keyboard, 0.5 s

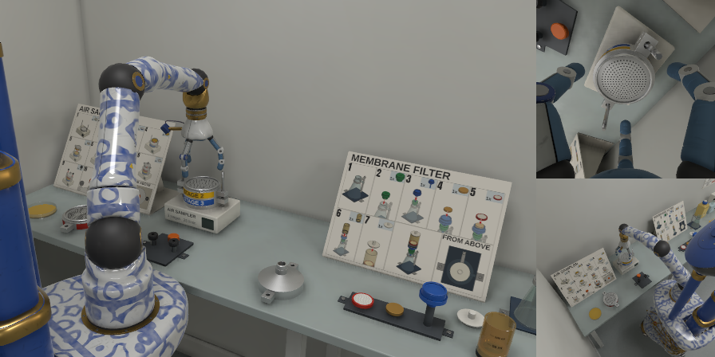R -189 546 1361, 1 100 0, 44 -1 90, 113, tips 0 -64 147, 56 32 147, -56 32 147. Base. Camera 724, 2 39 92, 100 -4 0

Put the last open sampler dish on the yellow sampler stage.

> a107 r19 w3 e1 j1 x10 thumb 0 2 0 index -2 -1 0 middle 2 0 0
